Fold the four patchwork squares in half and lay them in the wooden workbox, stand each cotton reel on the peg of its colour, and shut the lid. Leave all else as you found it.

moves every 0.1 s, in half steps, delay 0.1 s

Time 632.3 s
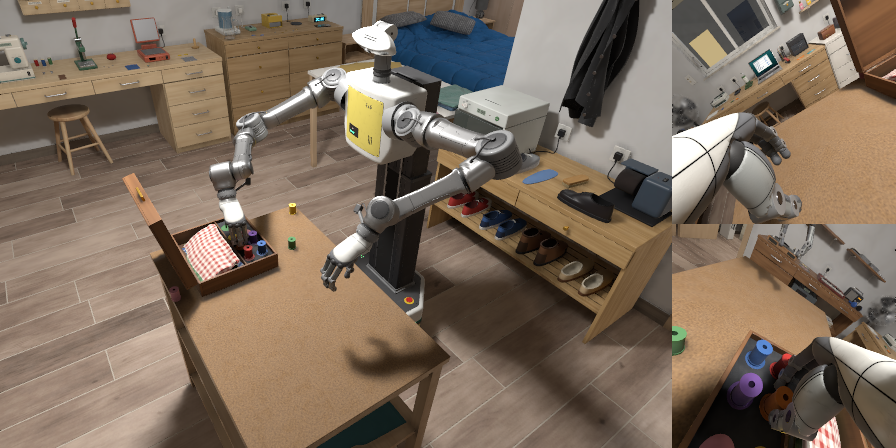C536 R420741558500600500540500408026t515528634i525570636m507571636r489564631e419686667 L504714481489599500578509562050t513482634i525417636m507417635r489416631e610633518

Rt499493500i500509500m500507500r500510500
R501494503t499492500i500510500m500509500r500514500
R501486503t499495500r500513500
R501474503r500508500
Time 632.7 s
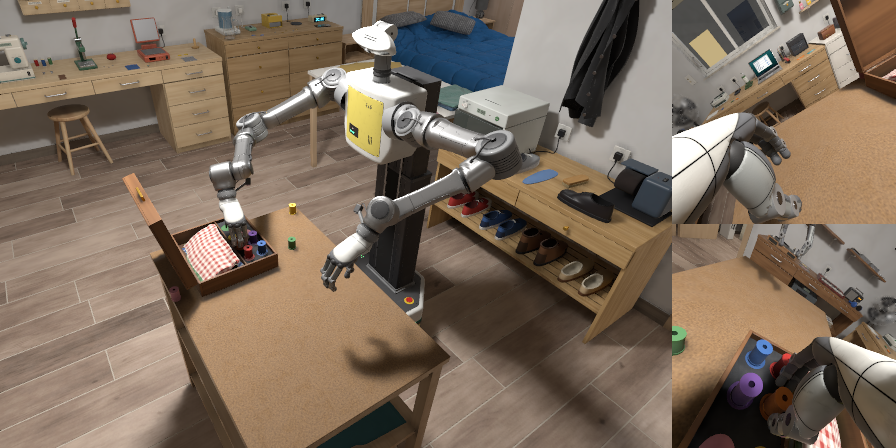C536 R420741558500600500540500408039t514522634i525578636m507578636r489574631e419686667 L504714481489599500578509562050t513482634i525417636m507417635r489416631e610633518

R501460503e492474494
R503450507
R510450521
R519456537
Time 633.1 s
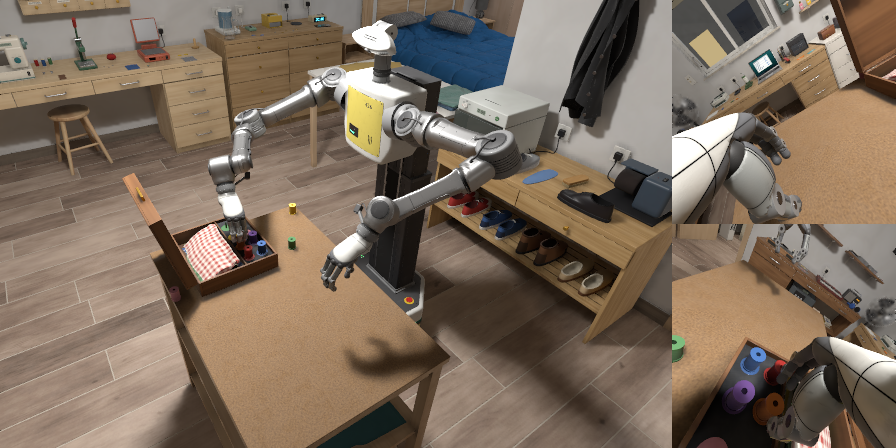C536 R420734558500600500540500408045t514520634i525581636m507582636r489581631e417682668 L504714481489599500578509562050t513482634i525417636m507417635r489416631e610633518

R528470552
R532484563
R535492567
R535492567
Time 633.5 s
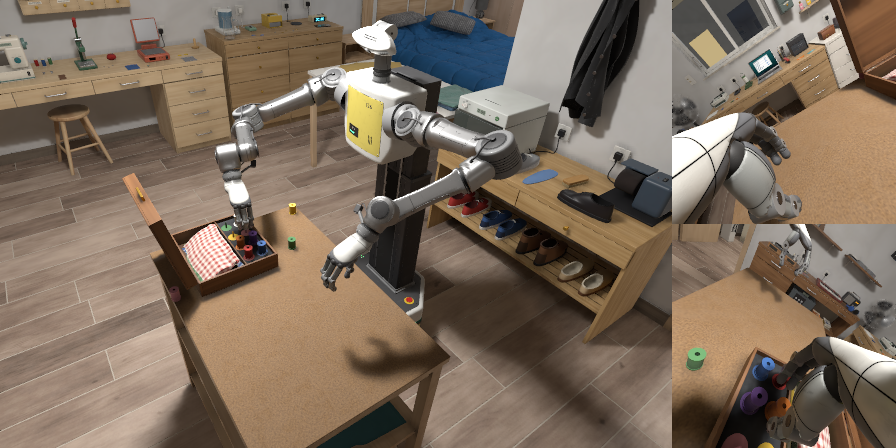C536 R425728567500600499540499408045t514520634i525581636m507582636r489581631e413681678 L504714481489599500578509562050t513482634i525417636m507417635r489416631e610633518

R536496565
R536496565
R537500566
R537500566
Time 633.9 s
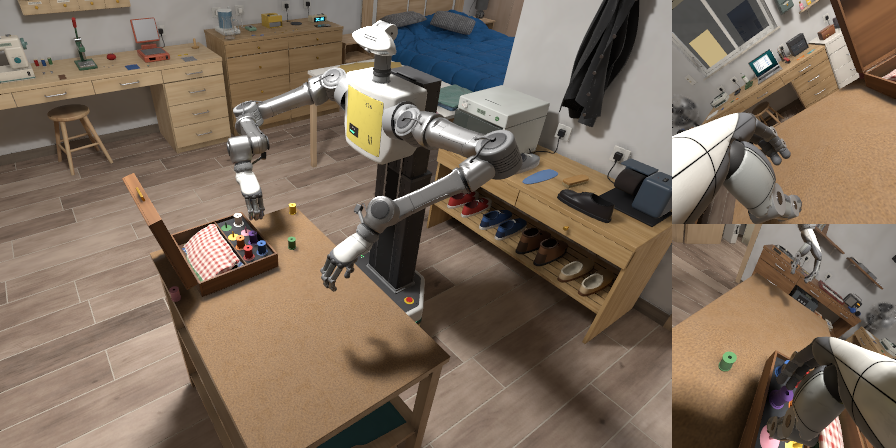C536 R432727581500600499540499408045t514520634i525581636m507582636r489581631e412683691 L504714481489599500578509562050t513482634i525417636m507417635r489416631e610633518

R535504567501498498500
R533504566
R536506565
R536510565
